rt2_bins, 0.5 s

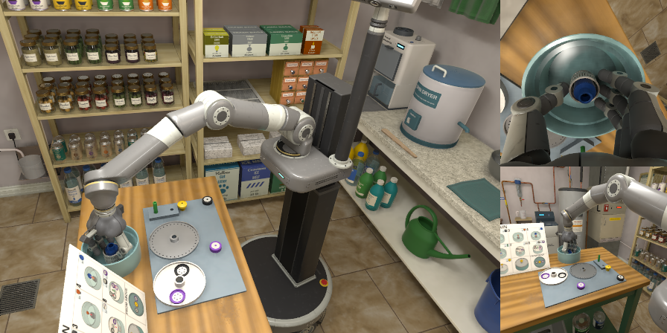R 796 47 54, 4 -3 -100, 55 -84 5, 53, tips 0 -38 176, 30 33 178, 0 38 179, -30 34 178. Base. Camera 846 909 987, -44 -68 -59, -86 50 7

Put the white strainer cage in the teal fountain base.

0 129 127 127 128 128 128 146 128 120 128 128 135 128 128 133 128 128 135 128 128 128 128
